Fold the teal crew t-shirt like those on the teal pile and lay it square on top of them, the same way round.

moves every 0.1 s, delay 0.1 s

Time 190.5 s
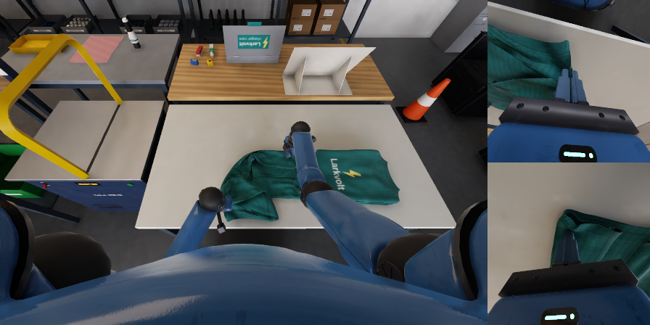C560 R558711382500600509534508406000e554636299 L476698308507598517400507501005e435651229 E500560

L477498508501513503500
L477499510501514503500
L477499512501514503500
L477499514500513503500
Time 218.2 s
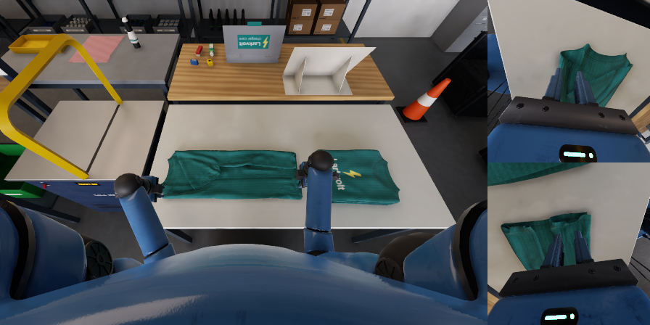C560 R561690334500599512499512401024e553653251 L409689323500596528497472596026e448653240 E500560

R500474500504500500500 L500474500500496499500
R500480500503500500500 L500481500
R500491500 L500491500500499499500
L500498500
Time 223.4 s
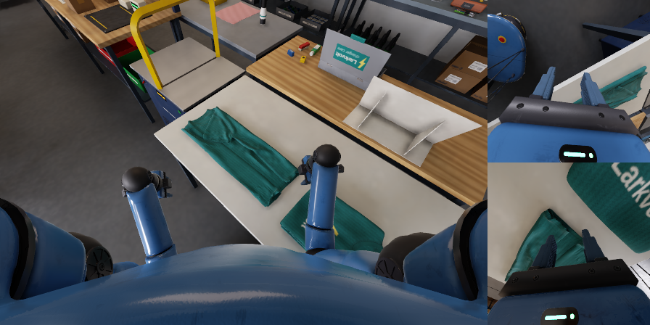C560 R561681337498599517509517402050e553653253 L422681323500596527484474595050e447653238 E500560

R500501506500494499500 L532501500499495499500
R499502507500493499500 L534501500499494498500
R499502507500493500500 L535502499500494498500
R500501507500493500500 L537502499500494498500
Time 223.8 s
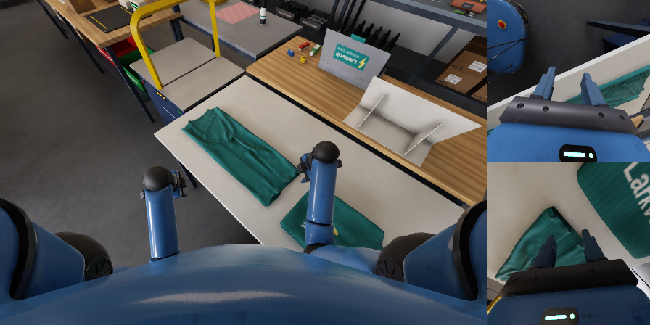C560 R561682340497599516519516403050e553653256 L437681323499597525475475594050e446653234 E500560

R500501508500493500500 L538502499499494498500
R500502508499492500500 L538502500499494498500
R500502508499492500500 L539502500499494498500
R500502508500492500500 L540502500499493497500
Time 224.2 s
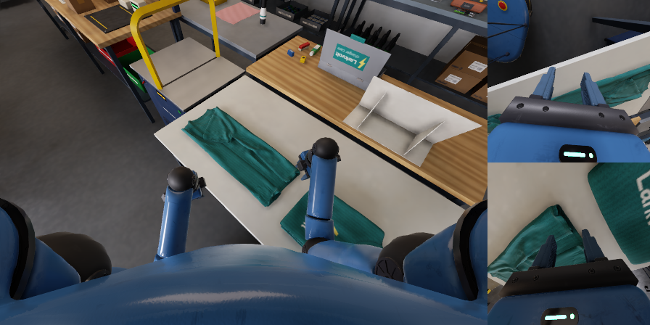C560 R561683343495599514530515406050e554652260 L454682323499597524465477591050e443653234 E500560

R500502508500492500500 L540502500499493497500
R500501508500492500500 L540502499499493498500
R500501508500492499500 L540501499499494498500
R500502508499493499500 L540502499499494497500
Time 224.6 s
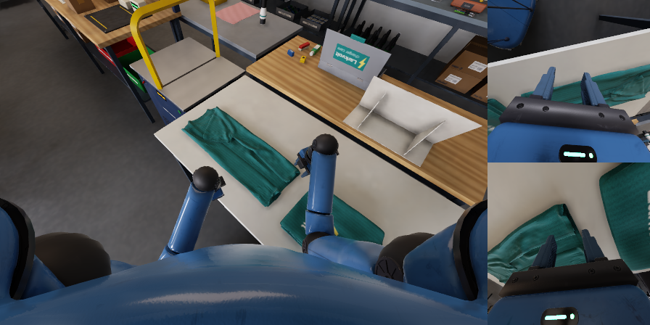C560 R561683347494599513542515410050e555652264 L472683322499597523455479587050e442653239 E500560

R500501509499493500500 L540502500499493497500
R500501508500492500500 L539502500498493498500
R500502507500492500500 L538502500498494498500
R500502507500493500500 L537501499499494498500
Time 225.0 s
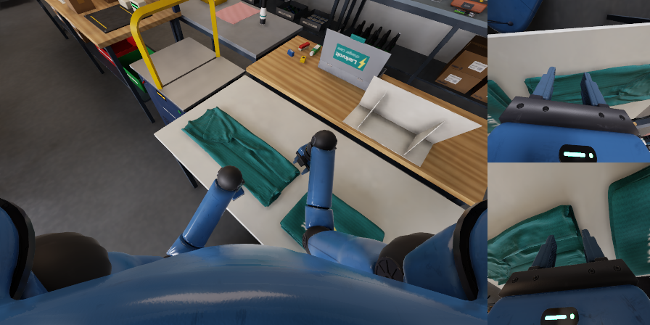C560 R561684350493599512552514416050e555651268 L490684322499598521446482582050e445653247 E500560

R500501507500493500500 L536501499499494498500
R499501507500493500500 L534501500499495498500
R499501507500494500500 L532501500500495498500
R500501506500494500500 L531501500500495498500
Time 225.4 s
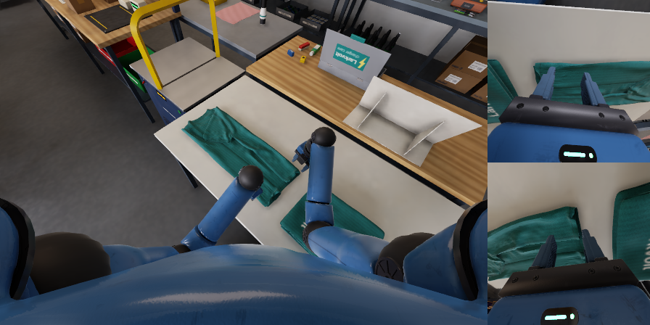C560 R561685354492599511561513422050e555650271 L505685322500598520438484577050e452653255 E500560

R500501505499494500500 L529502500499495498500
R500501505499495499500 L527501499499495498500
R500501505500495499500 L525501499499496498500
R500501504500496500500 L522501500499497499500
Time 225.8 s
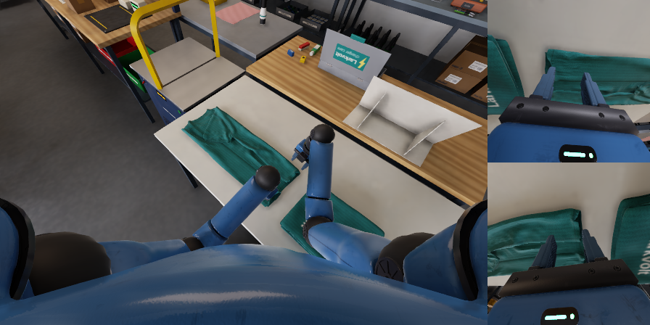C560 R561686356492599509567512427050e556649274 L518686322501598519432487572050e459651259 E500560

R500500504500497500500 L518500500500497499500
R500500502500498500500 L510500499
L503500499
hold
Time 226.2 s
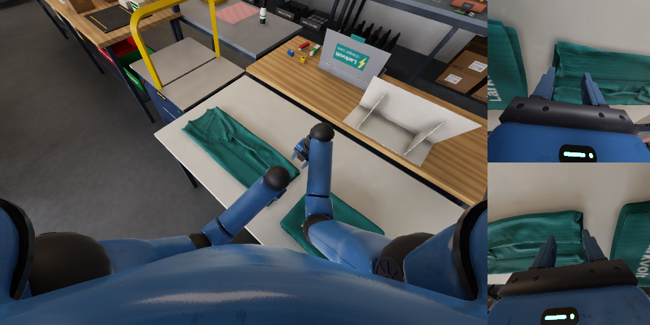C560 R561686358491599508571512430050e556648276 L524686322501598519430487570050e464650262 E500560

hold
hold
hold
R499500501 L499500501
hold
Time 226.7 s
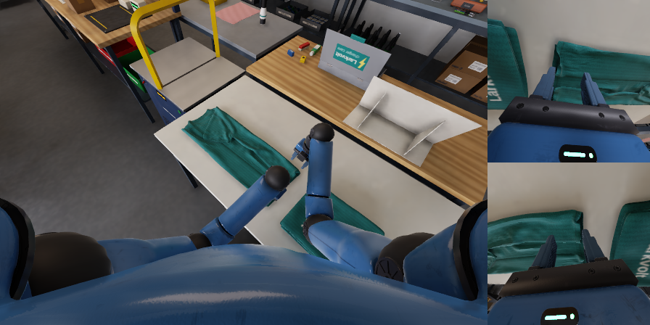C560 R561686358491599509570512430050e556648276 L524686322501598519430488570050e464650262 E500560

hold
hold
R500502500 L500501500
R500508500e500509500 L500508500e501508501
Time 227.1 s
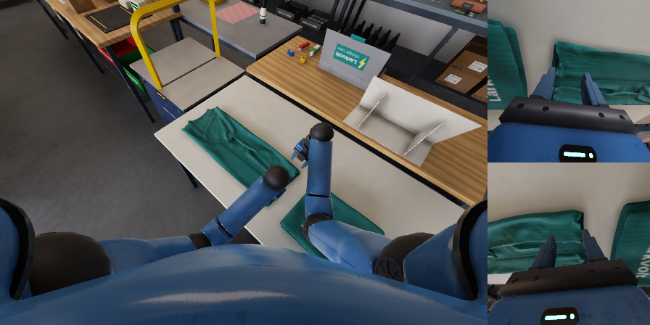C560 R561686358491599509570512430050e556648276 L524686322501598519430488570050e464650262 E500560

R500516500e500518500 L500517500e501517501
R500523500e500522499 L500523500e500521500
R500525500e500521499 L500525500e500521500
R500524500e500521499 L500523500e500521500
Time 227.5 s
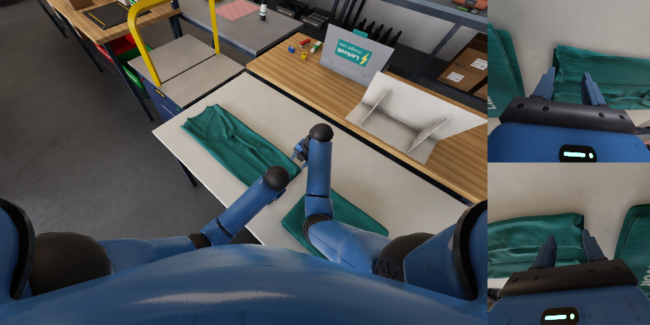C560 R561687358491599509570512430050e556647276 L524687322501598519430488570050e464649262 E500560

R500520500e500521500 L500520499e500520500
R500516500e500520501 L500516499e501520501
R500510500e500517501 L500510500e502517502
hold
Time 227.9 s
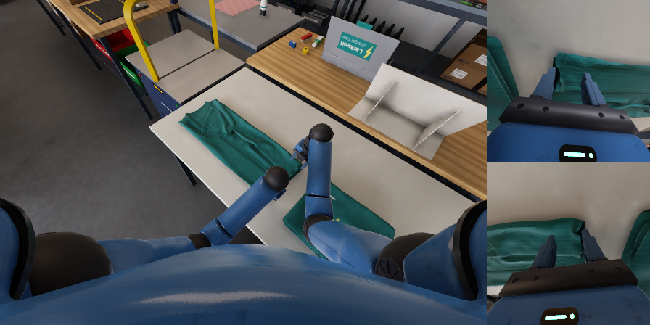C560 R561687358491599509570512430050e556647276 L524687322501598519430488570050e464649262 E500560

L500500500
hold
hold
hold
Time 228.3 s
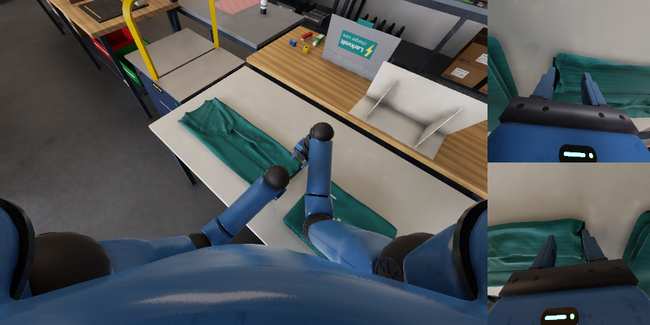C560 R561686358491599509570512430050e556648276 L524686322501598519430488570050e464650262 E500560

R500503499 L500502500499500500500
R501508498 L502506499499500501500
R503512497 L503508497499500501500
R504514496 L504508495499499501500
